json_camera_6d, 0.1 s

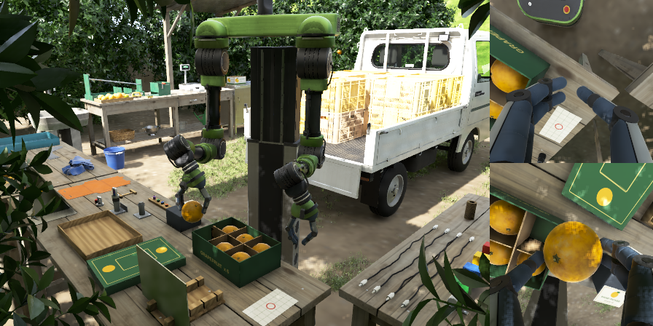R -195 169 1394, -7 95 29, -95 -15 28, 71, tips 0 -44 145, 12 44 147, -12 45 147. L 191 267 1290, -9 94 33, 93 20 -31, 14, tips 0 16 145, 12 -15 147, -12 -15 147. Base. Camera 1590, -1 -95 -30
{"right": {"position": [-0.195, 0.169, 1.394], "rotation": [-0.312, 0.260, -0.914, -0.948, -0.153, 0.281], "gripper": 0.071, "thumb": [0.000, -0.044, 0.145], "index": [0.012, 0.044, 0.147], "middle": [-0.012, 0.045, 0.147]}, "left": {"position": [0.191, 0.267, 1.290], "rotation": [0.354, -0.282, 0.892, 0.931, 0.199, -0.307], "gripper": 0.014, "thumb": [0.000, 0.016, 0.145], "index": [0.012, -0.015, 0.147], "middle": [-0.012, -0.015, 0.147]}, "base": [0.000, 0.000, 0.000]}

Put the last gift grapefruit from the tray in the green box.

{"right": {"position": [-0.138, 0.186, 1.381], "rotation": [-0.122, 0.295, -0.948, -0.992, -0.066, 0.107], "gripper": 0.056, "thumb": [0.000, -0.029, 0.143], "index": [0.012, 0.032, 0.146], "middle": [-0.012, 0.030, 0.146]}, "left": {"position": [0.191, 0.267, 1.290], "rotation": [0.354, -0.282, 0.892, 0.931, 0.199, -0.307], "gripper": 0.013, "thumb": [0.000, 0.016, 0.145], "index": [0.012, -0.015, 0.147], "middle": [-0.012, -0.015, 0.147]}, "base": [0.000, 0.000, 0.000]}
